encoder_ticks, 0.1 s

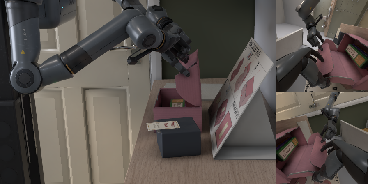R joints -6 13 -7 128 53 -66 -79, 519 -122 214, 65 18 -73, 5 96 28, 53, tips 17 -1 123, 28 94 125, 6 44 75, -13 41 67. L joints 43 67 -77 115 -25 -6 46, 526 35 213, 65 -21 -73, 0 96 -28, 40, tips 16 -6 124, 27 -81 125, 6 -44 69, -13 -40 61. Torso joints 827. Base. Camera 494 -1452 506, -9 96 -27, 100 8 -5
1980,2196,1972,3506,2650,1294,1145,53,17,-1,123,28,94,125,6,44,75,-13,41,67,2540,2806,1173,3352,1767,1976,2571,40,16,-6,124,27,-81,125,6,-44,69,-13,-40,61,827,0,0,2048

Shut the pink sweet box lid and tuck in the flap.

1976,2208,1955,3507,2652,1319,1166,38,19,3,124,28,93,125,6,44,74,-13,41,66,2488,2786,1224,3344,1771,1989,2586,40,17,-8,124,27,-85,125,6,-44,69,-13,-41,60,827,0,0,2048
